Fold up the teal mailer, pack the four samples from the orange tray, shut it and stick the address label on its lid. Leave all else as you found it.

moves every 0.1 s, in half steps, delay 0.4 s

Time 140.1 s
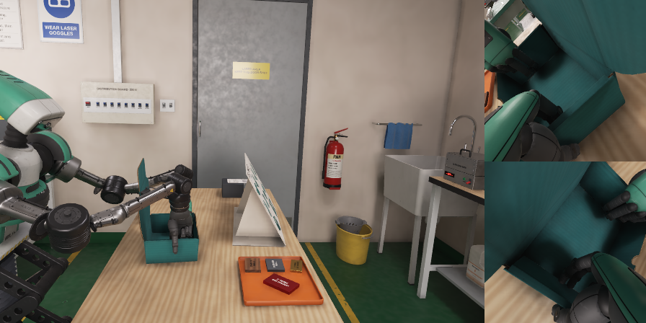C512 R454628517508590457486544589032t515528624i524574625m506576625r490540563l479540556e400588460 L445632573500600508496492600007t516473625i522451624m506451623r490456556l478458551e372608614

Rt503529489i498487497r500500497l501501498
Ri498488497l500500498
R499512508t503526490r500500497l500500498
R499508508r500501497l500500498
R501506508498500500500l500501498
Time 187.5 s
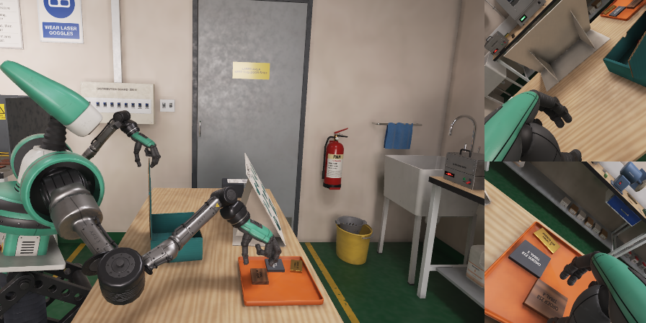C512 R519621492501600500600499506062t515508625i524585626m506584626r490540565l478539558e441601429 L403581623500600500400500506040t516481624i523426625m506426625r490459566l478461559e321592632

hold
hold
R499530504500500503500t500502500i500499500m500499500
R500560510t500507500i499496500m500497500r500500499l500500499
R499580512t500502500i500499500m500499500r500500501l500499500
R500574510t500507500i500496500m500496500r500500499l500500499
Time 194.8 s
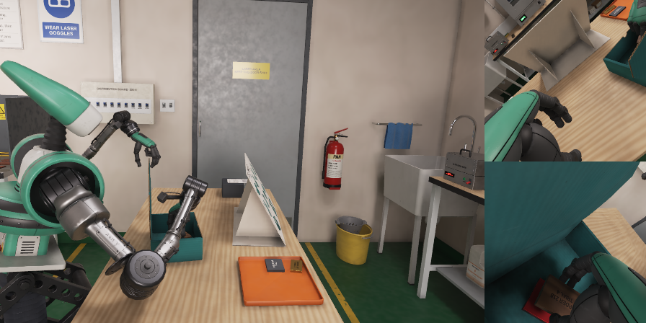C512 R452627539500600499445501583043t514517624i523575625m506575625r490542556l478541551e445612449 L403581623500600500400500506040t516481624i523426625m506426625r490459566l478461559e320592632

Rt501508499i500496499m500497499
Rt501500500i500499500m500499500
Rt500499500i500501500m500501500
Rt500499500i500502500m500502500
Rt500498500i500503500m500503500
Rt500497500i500503500m500503500
Rt500492500i500508500m500508500r500500503l500499503
Rt501494500r500499504
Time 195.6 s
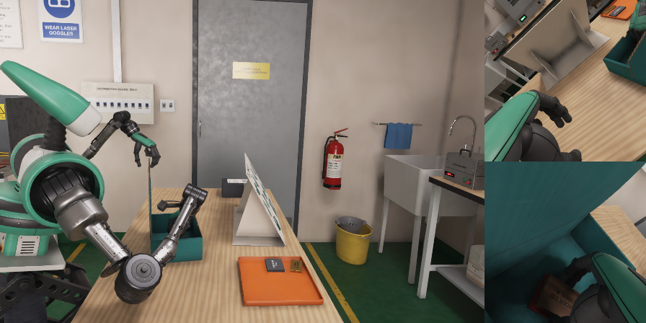C512 R452631539501600499445501584046t514515625i524575625m506576625r490542556l478541551e444613448 L403581623500600499400500506040t516481624i523426625m506426625r490459566l478461559e320592632

Rr500497504l501498506
Rt501499500r500498505l500499504
R500476500r500500504l500500502
R500434500r500500504l500500502
R504398498500502500500
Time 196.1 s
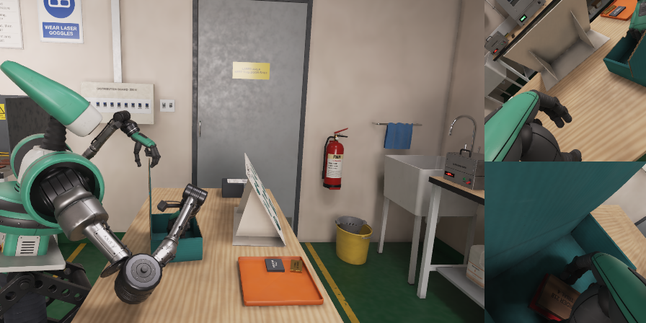C512 R452631539501600499445501584061t514508625i524584625m506585625r490542559l478540553e444613448 L403581623500600500400500506040t516481624i523426625m506426625r490459566l478461559e320592632

R509388491500506500500t500501500r500500502
R523404482500516500500l501500502
R542432468500526500500r500500501
R556462459499536502500
R562484453499540502500
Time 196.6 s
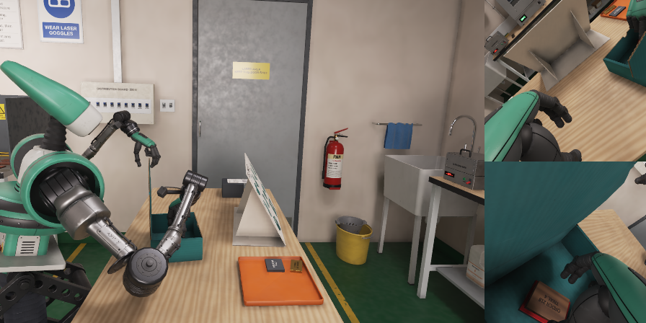C512 R453617539501600499446501584062t515508625i524585625m506585625r490540565l478539558e447611451 L403581623500600500400500506040t516481624i523426625m506426625r490459566l478461559e320592632

R562494453500540500500
R561498455500540500500
R560498457500540500500e483492461
R560498457500540500500
R561500460500538500500
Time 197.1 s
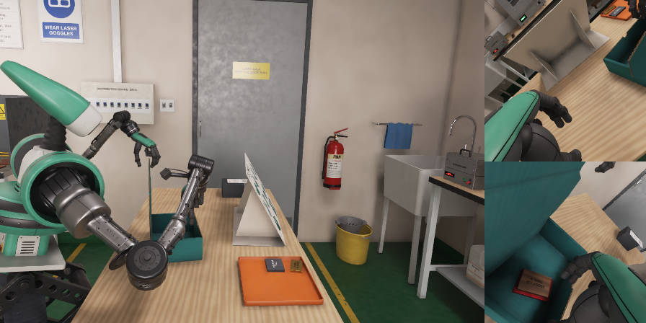C512 R464605530500600499470501595062t515508625i524585625m506585625r490540566l479539559e450604446 L403581623500600499400500506040t516481624i523426625m506426625r490459566l478461559e320592632

R559500466500538500500
R555502470498540499500t500496500i500504500m500503500
R553502474498540499500
R552502478500540500500t500497500m500503500
R552504483500540500500
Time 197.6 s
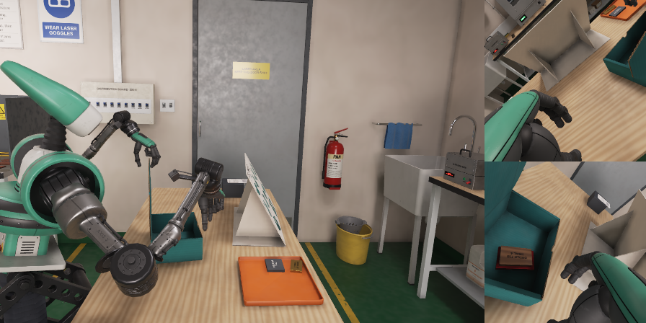C512 R480605519499600500504500600062t515508625i524585625m506585625r490540566l479539559e446601436 L403581623500600499400500506040t516481624i523426625m506426625r490459566l478461559e320592632

R551504487500540500500
R550504491498540499500
R548504495500538497500
R547506496500538497500
R546506498500540500500
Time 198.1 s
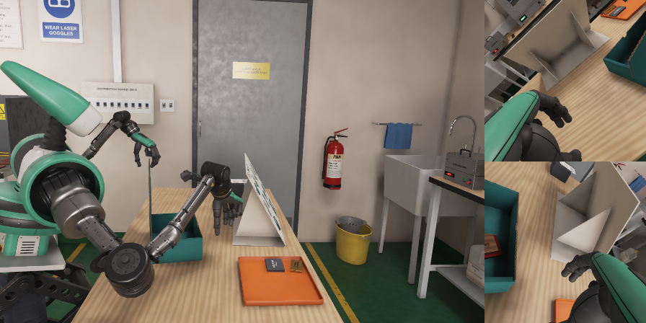C512 R493605513499600500538501593069t515505625i524589625m506589625r490540566l479539559e445599432 L403581623500600500400500506040t516481624i523426625m506426625r490459566l478461559e320592632

R546506501500540500500
R546506501500540500500
R546506501500538497500
R546506498500540497500
R546506498500540500500
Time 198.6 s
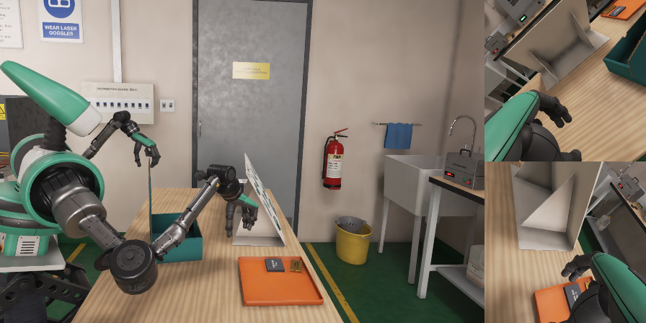C512 R505607512499600500567501574069t515505625i524589625m506589625r490540566l479539559e446598434 L403581623500600500400500506040t516481624i523426625m506426625r490459566l478461559e320592632

R546506501500540500500
R546506501500538500500
R546506501500538497500
R546506498500540497500
R544506500498540499500
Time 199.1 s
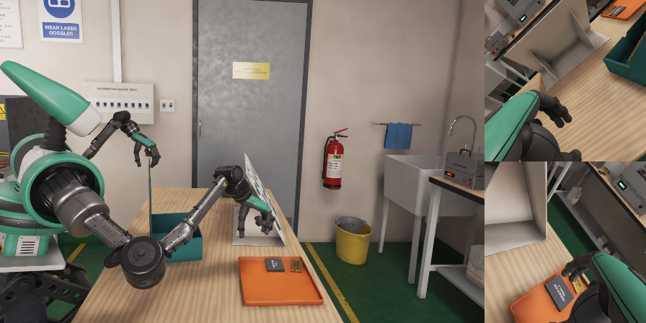C512 R517609512498600500588501547069t515505625i524589625m506589625r490540566l479539559e450599440 L403581623500600500400500506040t516481624i523426625m506426625r490459566l478461559e320592632

R546506501500540500500
R536504501500530500500
R520502499498516499500
hold
hold
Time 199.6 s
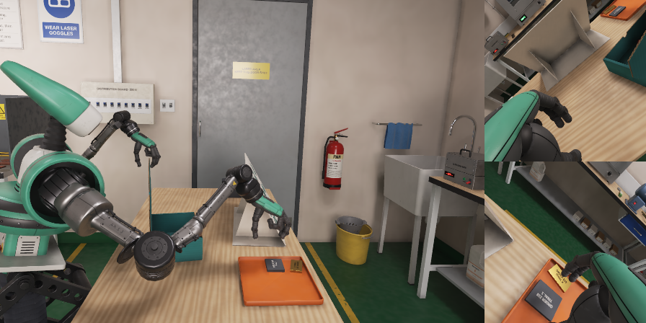C512 R529610512499600500599501515069t515505625i524589625m506589625r490540566l479539559e454599449 L403581623500600500400500506040t516481624i523426625m506426625r490459566l478461559e320592632

hold
R498538499i500499500
R497576498t500505500i500497500m500498500r500500499l500500499
R497602498t500501500i500499500m500499500r500500501l500499500
R497594498t500504500i500498500m500497500r500500499
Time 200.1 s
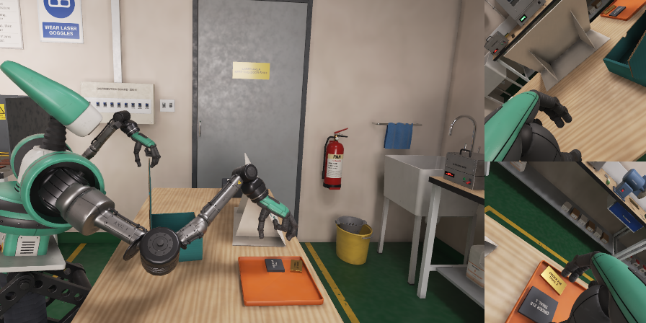C512 R532611511499600500600501504069t515505625i524589625m506589625r490540566l479539559e456598454 L403581623500600500400500506040t516481624i523426625m506426625r490459566l478461559e320592632

R497572500t500499500i500501500m501500500r500500501l500500501
R497544500m501500500
R498520499i500501500m500501500
hold
R500504500502500501500
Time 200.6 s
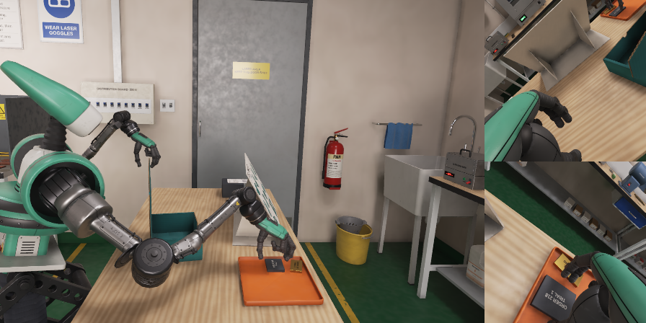C512 R532630511499600499600501504064t515508625i524587625m506587625r490540566l479539559e452604451 L403581623500600500400500506040t516481624i523426625m506426625r490459566l478461559e320592632

Rt500502500i500497500m499497501
Rt500508500i500491500m500492501
R498504499t500506500i500492500m500492501
Ri500498500m500497500r500500499l500500499
Rt500510499i500496500m500494499r500500497l501500497
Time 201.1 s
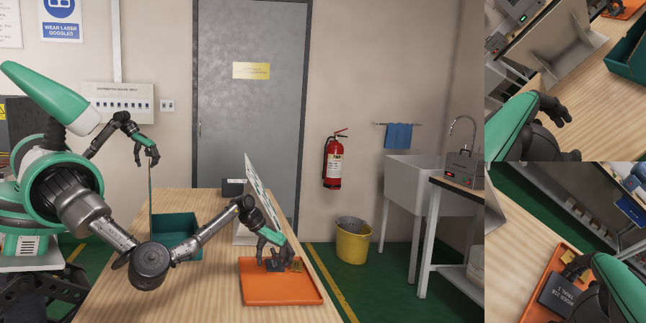C512 R532633511500600500600500504066t515507625i524588625m507587625r490540567l478539560e450606450 L403581623500600500400500506040t516481624i523426625m506426625r490459566l478461559e320592632

Rt501514498i499494499m500492498
Rt501514498i499493499m500492499r500500497
R500502500t501514498i499492499m500492499r500500497l501500497
R500500500r500500497
R500496500r500500497
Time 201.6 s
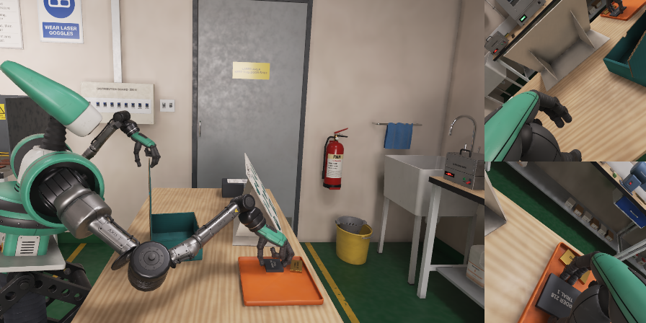C512 R532633511500600500600500504051t515514624i524581625m506581625r490540565l479539558e450606450 L403581623500600500400500506040t516481624i523426625m506426625r490459566l478461559e320592632

R498490499r500500497l500500498
R498480499
R500468500r500501497l500500498
R500454500
R500446500
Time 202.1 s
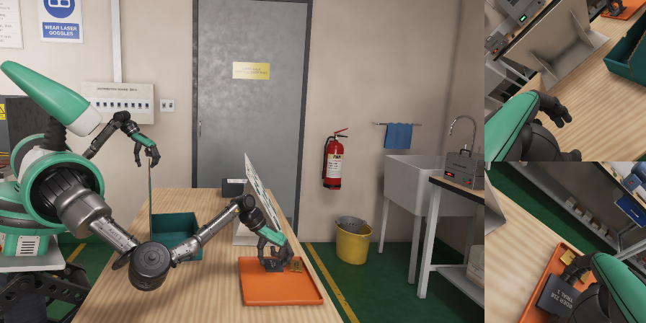C512 R532633511499600500600501504049t515515624i523579625m507580625r490540561l479539555e450606450 L403581623500600500400500506040t516481624i523426625m506426625r490459566l478461559e320592632

R500460500r499501499l500501499
R500482500
hold
Rt500514498r500501499l500501499
hold
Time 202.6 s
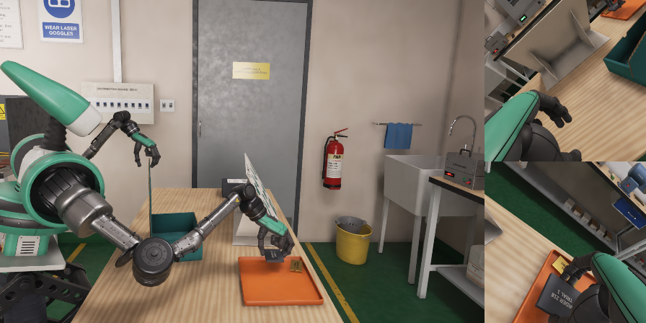C512 R532624511499600500600501504049t515515624i523579625m507580625r490541557l479539552e452604451 L403581623500600500400500506040t516481624i523426625m506426625r490459566l478461559e321592632

R491476499
R478432499i500493500r500502499l500501500
R466408500498492499500
R453416501500478500500e505474479
R448446500500466500500
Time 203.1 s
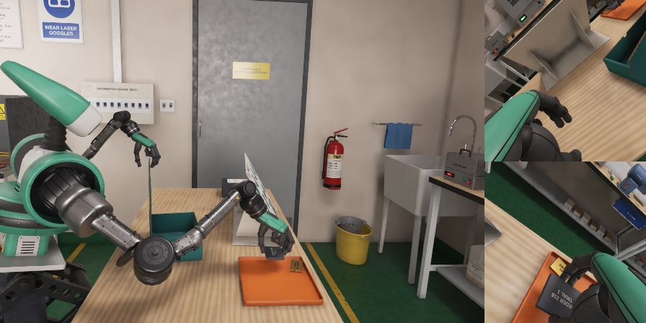C512 R532623511499600500600501504049t515515624i523579625m507580625r490542556l478541551e453603451 L403581623500600500400500506040t516481624i523426625m506426625r490459566l478461559e320592632

R451470500500460500500
R454490499499458502500
R456496500500458503500
R457498502502458501500
R457498502500458500500
